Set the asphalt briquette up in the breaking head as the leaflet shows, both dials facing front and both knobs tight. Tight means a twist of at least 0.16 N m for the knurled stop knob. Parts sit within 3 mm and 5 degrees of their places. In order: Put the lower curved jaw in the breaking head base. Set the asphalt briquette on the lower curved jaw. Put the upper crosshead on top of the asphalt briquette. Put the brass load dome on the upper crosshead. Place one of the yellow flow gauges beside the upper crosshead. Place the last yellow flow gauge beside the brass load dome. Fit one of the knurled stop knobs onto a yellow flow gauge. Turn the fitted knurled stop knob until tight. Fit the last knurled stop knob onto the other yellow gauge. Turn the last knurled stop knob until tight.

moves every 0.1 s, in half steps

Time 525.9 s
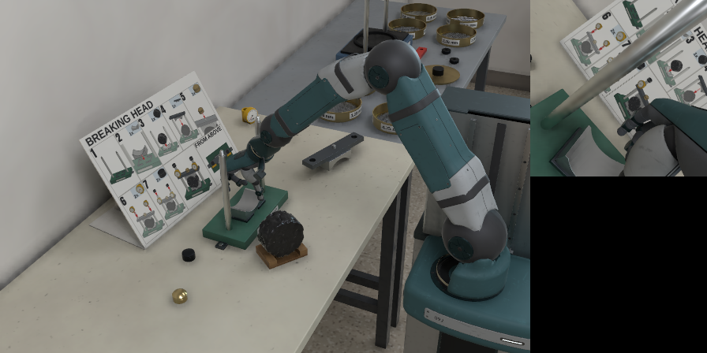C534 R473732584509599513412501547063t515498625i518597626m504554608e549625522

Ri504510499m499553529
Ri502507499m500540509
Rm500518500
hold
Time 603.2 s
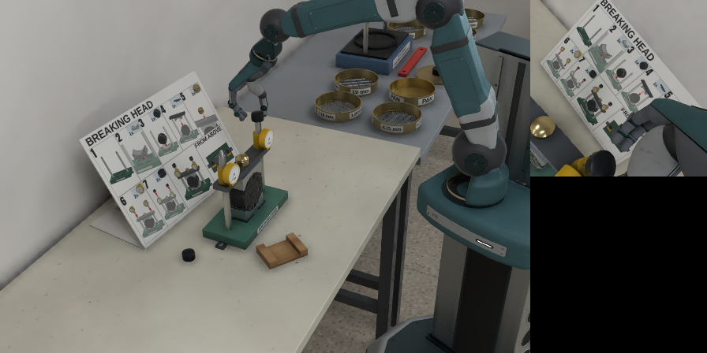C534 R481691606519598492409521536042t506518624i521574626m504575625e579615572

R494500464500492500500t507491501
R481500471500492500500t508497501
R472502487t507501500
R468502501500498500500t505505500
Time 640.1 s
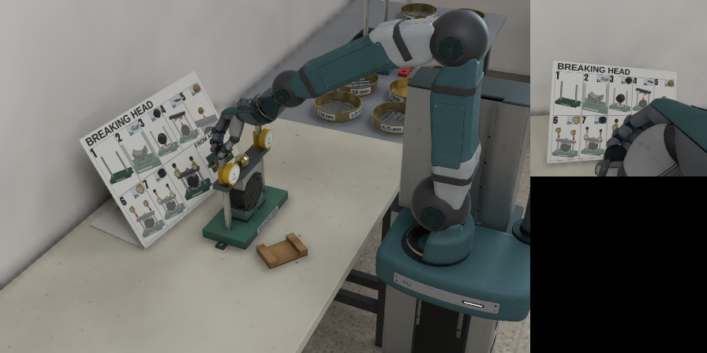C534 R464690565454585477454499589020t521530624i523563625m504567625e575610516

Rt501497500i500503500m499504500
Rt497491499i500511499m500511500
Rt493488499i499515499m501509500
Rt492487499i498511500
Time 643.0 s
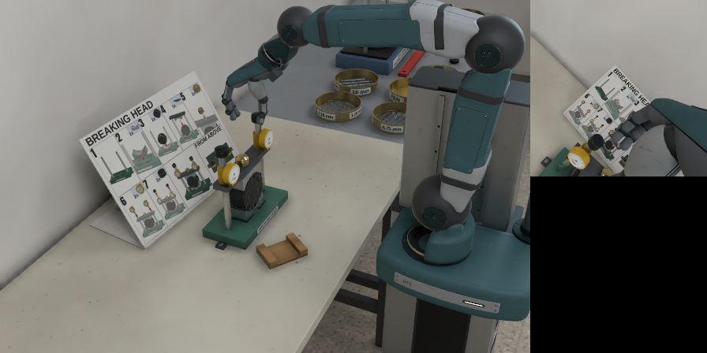C534 R480666558499600500410499544046t515516624i521577626m504577626e588611509

hold
hold
hold
hold
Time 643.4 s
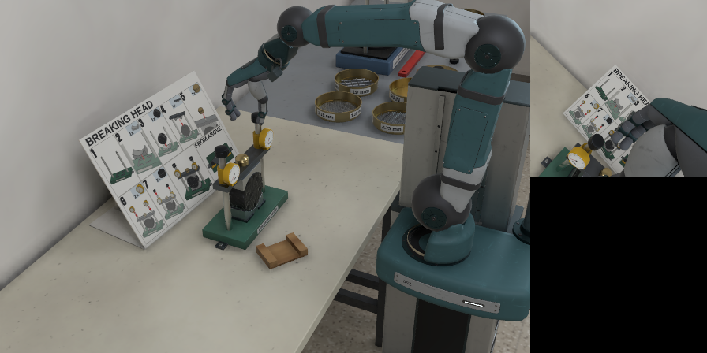C534 R480666558499600500410499544046t515516624i521577626m504577626e588611509

hold
hold
hold
hold
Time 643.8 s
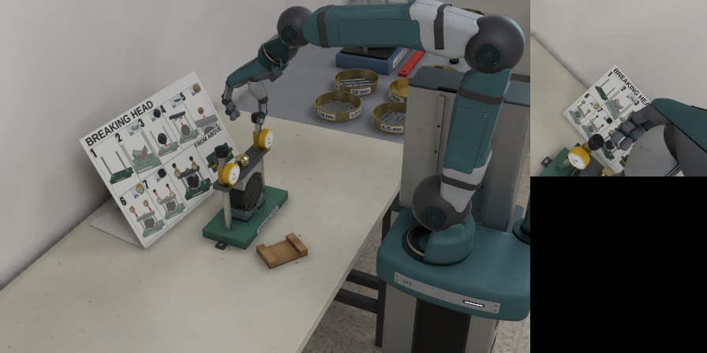C534 R480666558499600500410499544046t515516624i521577626m504577626e588611509

done
